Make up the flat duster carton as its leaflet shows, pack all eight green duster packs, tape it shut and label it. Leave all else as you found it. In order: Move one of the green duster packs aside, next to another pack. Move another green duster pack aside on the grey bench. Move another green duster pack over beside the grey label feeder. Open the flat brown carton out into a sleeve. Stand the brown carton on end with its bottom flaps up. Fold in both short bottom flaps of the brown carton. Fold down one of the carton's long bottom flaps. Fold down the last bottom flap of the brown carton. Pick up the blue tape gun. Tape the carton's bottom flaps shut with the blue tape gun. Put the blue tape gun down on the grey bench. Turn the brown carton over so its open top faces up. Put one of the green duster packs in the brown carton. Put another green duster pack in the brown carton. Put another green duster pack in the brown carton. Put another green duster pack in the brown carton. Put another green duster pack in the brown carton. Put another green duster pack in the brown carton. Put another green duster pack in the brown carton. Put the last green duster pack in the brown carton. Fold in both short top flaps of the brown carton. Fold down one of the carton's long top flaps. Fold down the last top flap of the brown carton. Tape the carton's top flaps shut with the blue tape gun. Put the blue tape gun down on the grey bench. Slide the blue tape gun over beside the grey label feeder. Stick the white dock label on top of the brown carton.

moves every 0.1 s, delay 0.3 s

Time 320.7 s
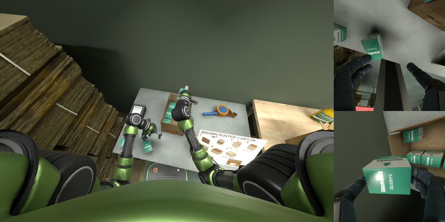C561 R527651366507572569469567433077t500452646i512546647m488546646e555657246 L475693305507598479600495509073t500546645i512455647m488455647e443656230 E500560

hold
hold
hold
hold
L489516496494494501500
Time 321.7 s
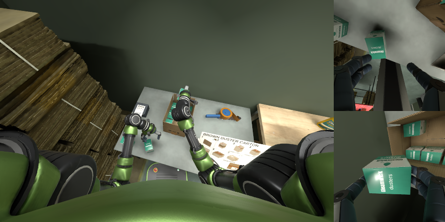C561 R527651366507572569469567433077t500452646i512546647m488546646e554657245 L474695305507597477599496511073t500546645i512455647m488455647e444656231 E500560

hold
hold
hold
L500500499500500500500
R503499499500501499500 L500503499
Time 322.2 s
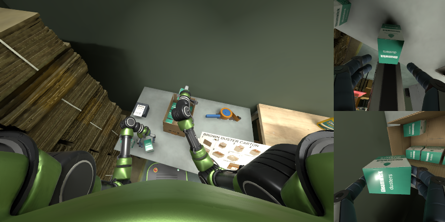C561 R527651366507572569469567433077t500452646i512546647m488546646e555657245 L465708300512591461596500529073t500546645i512455647m488455647e446656231 E500560

R519499498500504496500 L500517499
R540499497501508492500t500510500i500492500m500491500 L500532499t500495500i500504500m500504500
R562499495500512489500t500509500 L500537499t500494500i500505500m500505500
R577499494500516488500m500492500 L500531499i500505500m500505500
R586499493500518489500 L500519499t500495500i500505500m500505500
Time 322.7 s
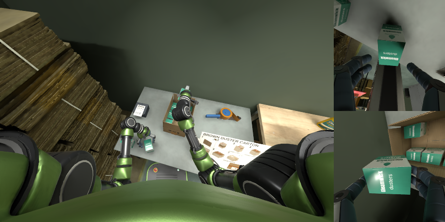C561 R530650366510572568469567433077t500452646i512546647m488546646e555657245 L464711300512591461596500529073t500546645i512455647m488455647e446656231 E500560

R590498492500520492500 L500510499t500495500i500505500m500505500
R592499491500522496500 Lt500495500i500505500m500505500
R592499490500523501500 Lt500495500i500505500m500505500
R592499489502524505500 Lt500495500i500505500m500505500
R591499489504524509500 L500498499t500501500i500505500m500505500
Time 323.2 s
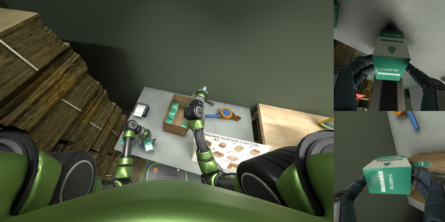C561 R561650364534570563464572440077t500452646i512546647m488546647e556657241 L464720300512591461596500529058t500538645i512462647m488462647e446656232 E500560

R582499490505522510500 L500492499t500498500i500502500m500502500
R568499491505519510500 L500485499t500494499i500504499m500504499
R545499493504513507500 L500474499t500489498i500505499m500505499
R524499495 L499467503502501501500
R510499497 L495469518509511508500t500490499i500507499m500507499
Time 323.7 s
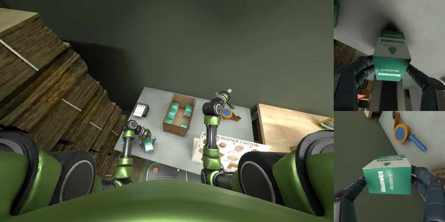C561 R596651360545572553442569457077t500452646i512546647m488546647e555657243 L464720300511591461596500529053t500537645i512466647m488466647e446656232 E500560

L491475538517522515500t500491499
L490477556525532522500
L492474567529538525500
L498467571531541526500
L504459571531543525500
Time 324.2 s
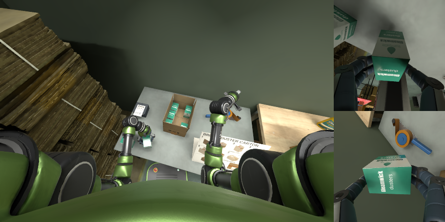C561 R605651359546572551435567464077t500452646i512546647m488546647e556657246 L463710305502595468598505520051t500534645i512466647m488466647e445656233 E500560

L512451568529545525500
L518446563528546525500
L525442558526547526500
L531440551524548526500
L536440544522549527500
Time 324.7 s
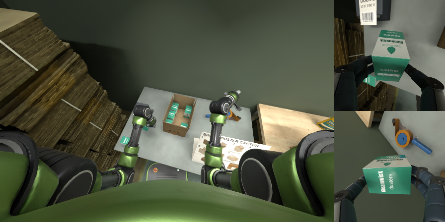C561 R605651359546572551435567464077t500452646i512546647m488546647e555657245 L461698333465592517589538476051t500534645i512466647m488466647e445657245 E500560

L540442536519549527500
L543446528516549529500
L545451521514549530500
L547458514511549532500
L548466508509549533500
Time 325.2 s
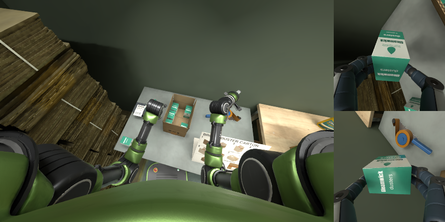C561 R605651359546572551435567464077t500452646i512546647m488546647e555657245 L474672356467562571536578449051t500534645i512466647m488466647e449656253 E500560

L548474502506548535500
L549481498505548536500
L549488495503546538500
L549495493502545539500
L549500490502544541500
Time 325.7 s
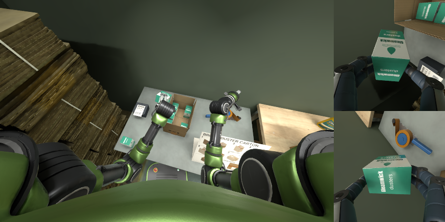C561 R605651359546572551435567464077t500452646i512546647m488546647e555657245 L494657362500543590466585459051t500534645i512466647m488466647e453655256 E500560

L549504489502543542500
L549506487503541543500
L548508487503539543500
L544508487504534539500
L537506489504528533500
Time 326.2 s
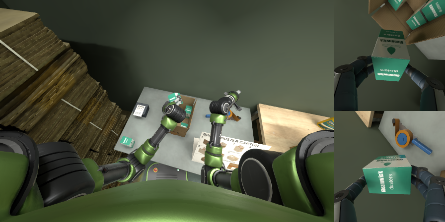C561 R605651359546572551435567464077t500452646i512546647m488546647e555657245 L514656359529549582414551500051t500534645i512466647m488466647e457655257 E500560

L524503492503519522500
hold
L504500497501504505500
hold
hold
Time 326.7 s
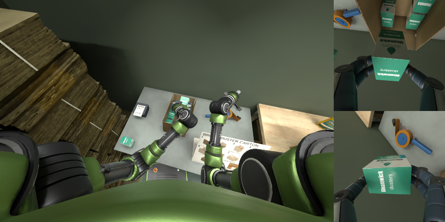C561 R605651359546572551435567464077t500452646i512546647m488546647e555657245 L529659355534560572407510536051t500534645i512466647m488466647e462654258 E500560

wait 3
R498498499 L498499499
hold
hold
L498499499
hold
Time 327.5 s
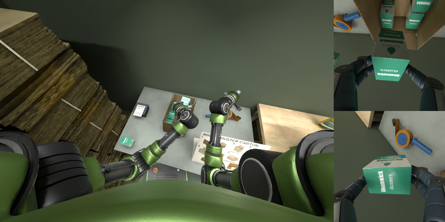C561 R605651359546572551435567464077t500452646i512546647m488546647e555657245 L530659355534561571408505540051t500534645i512466647m488466647e463654258 E500560

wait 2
L500518501490500500500
L502538504481500499500
L503555507473500499500
R499499499 L503562508470500499500
L504563507470500499500
L504563506473500499500
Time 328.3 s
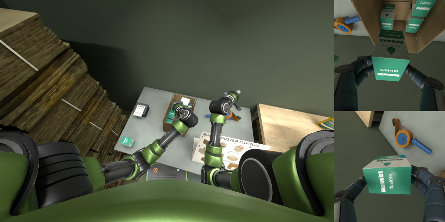C561 R604650359546572551435567464077t500452646i512546647m488546647e555657246 L530664355534567566408508539051t500534645i512466647m488466647e464653260 E500560

L503560503480500499500
L503556501487500499500
L503553498
L503552497
L503551497499500500500
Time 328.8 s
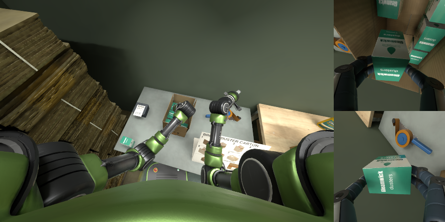C561 R604651359546572551435567464077t500452646i512546647m488546647e555657245 L532687357535585540408522534051t500534645i512466647m488466647e469650269 E500560

L504548497
L506539497
L506529496t500493499i500505499m500506499
L505517497t500498500i500502500m500502500
Lt500501500i500499500m500499500
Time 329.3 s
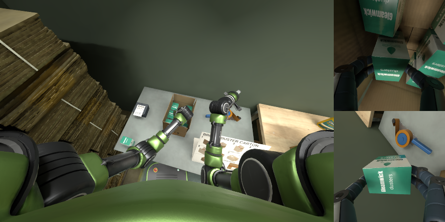C561 R604650359546572551435567464077t500452646i512546647m488546647e555657245 L534710357535588532409525532051t500534645i512466647m488466647e471649271 E500560

Lt500502500i500498500m500498500
Lt500503500i500497500m500497500
Lt500503500i500496500m500496500
Lt500503500i500496500m500497500
Li500495500
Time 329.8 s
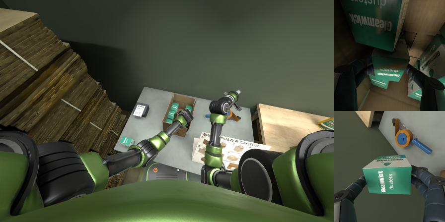C561 R604650359546572551435567464077t500452646i512546647m488546647e555657245 L536718357535588532409525532054t500536645i512465647m488464647e473648272 E500560

Li500495500
Li500495500
Li500494500
hold
L499497498i500494500
L497487499i500494500
L494474500
L492459502
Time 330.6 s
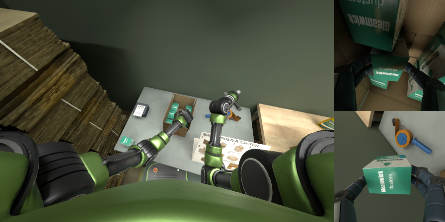C561 R604650358546572551435567464077t500452646i512546647m488546647e555657245 L536718357535588532409525532060t500539645i512462647m488461647e473648272 E500560

L491448502i500496499
L490438501501500500500i500501500
L491432500504500500500t500501500i500504500
L492428497511500500500
L490428494519501502500t500505500i500498500m500495500
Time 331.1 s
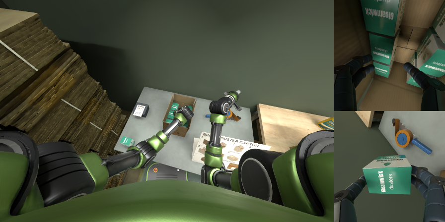C561 R604650359546572551435567464077t500452646i512546647m488546647e555657245 L534705357535588532409525532063t500539645i512457646m488461647e471649271 E500560

L478434494525505508500t500513500i500488500m500487500
L463442496527509516500t500519500i500482500m500482500
L445454498522508521500t500515500
R495499499500499500500 L432465498514504524500
R479499500498496497500 L422477495506498523500
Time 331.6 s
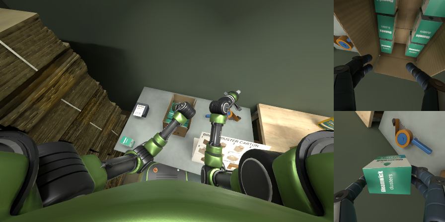C561 R604650359546572551435567464077t500452646i512546647m488546647e555657245 L529679357533581548409515538077t500547646i512453647m488454647e467651266 E500560

R459498501495493493500 L418487492499493521500i500499500
R436498501493488489500 L417496488493490518500
R421498500492485488500 L417503484489487515500
R413501500492482490500 L418509480485486512500
R410503500494480493500 L420515475482486510500
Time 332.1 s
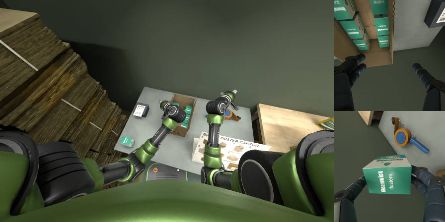C561 R600650359546572551438568461077t500452646i512546647m488546647e555657244 L505667356513580559411484542099t500559646i512442647m488443647e457655257 E500560

R410507502495477498500 L423520471480486508500
R410511503496476504500 L426524468478487506500
R412516505496475510500 L429527464477488504500
R414518506497475515500 L431529461477489503500
R423517506497477518500 L434533458476491501500
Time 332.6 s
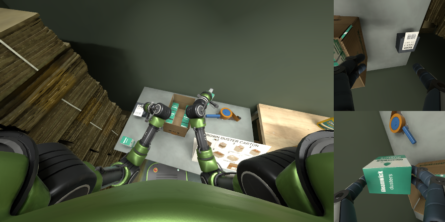C561 R564652360541572556460569440077t500452646i512546647m488546647e556657242 L470672347489591539407476529099t500559646i512442647m488443647e450656252 E500560

R436514505498481518500 L437535456477492500500
R458509503498487513500 L440539454477495498500
L444541452479498496500
L448545451481501495500
R497499499 L453546450483503494500
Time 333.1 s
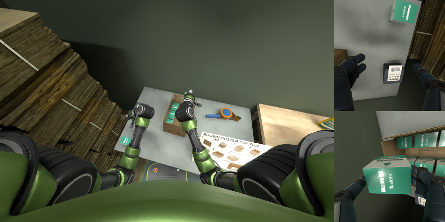C561 R533658363509579561468560427077t500452646i512546647m488546647e556657243 L443685332484598507404483523099t500559646i512442647m488443647e445657245 E500560

L461544454487504494500
L470538461491504494500
R500499499500500501500 L481526474495503496500
L490514485
hold
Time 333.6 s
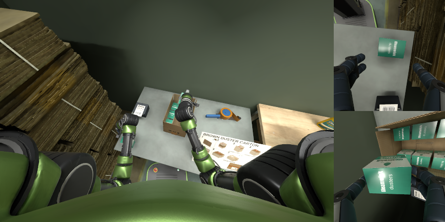C561 R530659363503580560468558425077t500452646i512546647m488546647e556657243 L424702313491598483404496528099t500559646i512442647m488443647e445656232 E500560

L499501497500501500500
hold
hold
L501499499
hold
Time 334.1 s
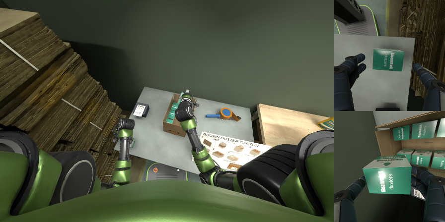C561 R529659363502580560468558425077t500452646i512546647m488546647e556657244 L420708308494598480405500530099t500559646i512442647m488443647e446655227 E500560

R501499499
R502500499
hold
hold
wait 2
R501519504491500500500
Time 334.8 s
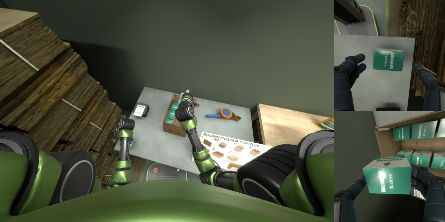C561 R530659363502580560468558425077t500452646i512546647m488546647e556657243 L420707308493598480405500531099t500559646i512442647m488443647e446655227 E500560

R502539509482500499500 L500503499
R502555514474500499500 L500517499
R502561516471500499500 L501533499t500496500i500504500m500504500
R502563516470500499500 L501537499t500495500
R502563514472500500500 L501532498t500495500i500505500m500504500
R502561511478500500500 L501519498t500495500i500505500m500505500
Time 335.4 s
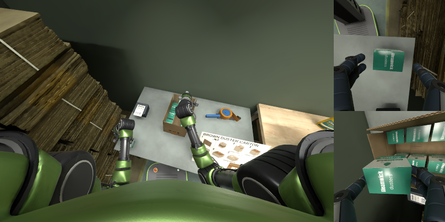C561 R530669366503588548468546417077t500452646i512546647m488546647e553656249 L420709308493598480405500531099t500559646i512442647m488443647e446655228 E500560

R502557507485500500500 Lt500495500i500505500
R503554505 Lt500495500i500505500m500505500
R502553504 L500501499t500495500i500505500m500505500
R502553503 L500500499t500495500i500505500m500505500
R502551503 L500499499t500499500i500505500m500505500
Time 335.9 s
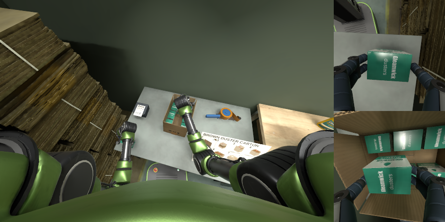C561 R531694370504599515468516406077t500452646i512546647m488546647e549654263 L421720307493598480405500531086t500552645i512448647m488449647e446655227 E500560

R501543502 L500493499t500498500i500502500m500502500
R501533500t500507500i500493500m500493500 L500485499t500494500i500504500m500504500
R501520499t500502500i500498500m500498500 L500474499t500489500i500506500m500506500
Rt500499500i500501500m500501500 L502463501t500488500i500507500m500507500
Rt500498500i500502500m500502500 L512453509499505498500i500509500m500509500
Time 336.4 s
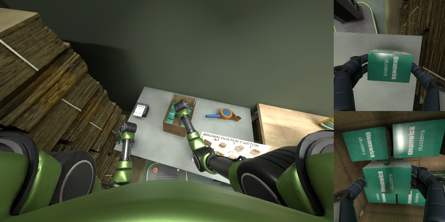C561 R532715372504599512468513406077t500452646i512546647m488546647e549654266 L421720308493598480405500531079t500549645i512453647m488453647e446655227 E500560

R500498499t500497500i500503500m500503500 L525444518499511496500t500489499
R500488499t500496500i500504500m500504500 L537438524498517495500
R500475499 L546434526498522494500
R500459498t500499500i500503500m500503500 L552433524498526494500
R499447496 L556433522498529494500
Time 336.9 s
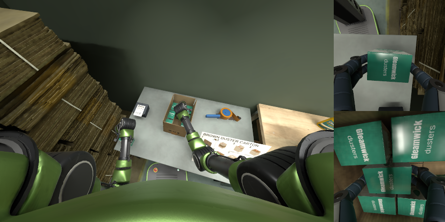C561 R532720372504599513468513406081t500449646i512548647m488548647e549653267 L422708309494598480406501533076t500547646i512453647m488453647e445655229 E500560

R499437494501500500500 L559435519499532495500
R498431491504500500500 L563438517500534495500
R498427488511500500500 L567442518501537497500
R501427485518500500500 L570447519503540499500
R519435490516503499500 L574455523505541501500
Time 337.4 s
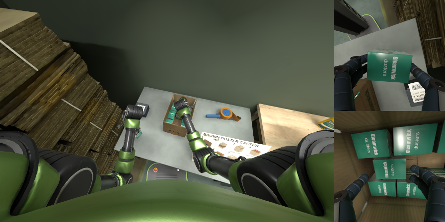C561 R532707372504599513468513406088t500446646i512552647m488552647e549654265 L441683319494598480421508561076t500546645i512453647m488453647e444657241 E500560

R541445497510506497500 L577462525507540503500
R562455502504509495500 L580472529509537504500
R574463504500511493500 L581480532511535505500
R581472503498513492500 L582488533513532505500
R584482503496514492500 L583495533514529505500
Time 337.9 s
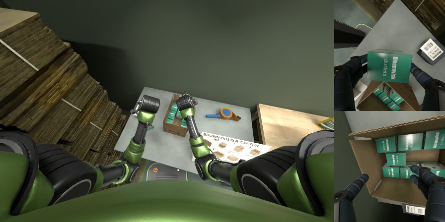C561 R536678369505595529466529411088t500447646i512552647m488552647e551655258 L470660328486598489467506594076t500546645i512453647m488453647e452656257 E500560

R582502505495515494500 L584501531515527505500
R576522508493516496500 L582506528515525505500
R562546513492516500500 L574509522514522503500
R545561516492516504500 L562510517512518502500
R527566516494514507500 L541508511
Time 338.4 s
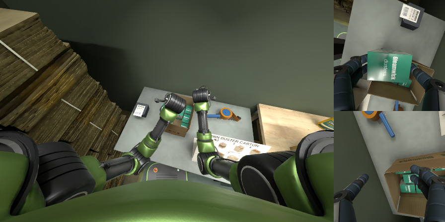C561 R566668370518595525454531416088t500447646i512552647m488552647e554655262 L502655342478597513509489599076t500546645i512453647m488453647e464652264 E500560

R512559513496512508500
R504540507498508506500
hold
R499507500
hold
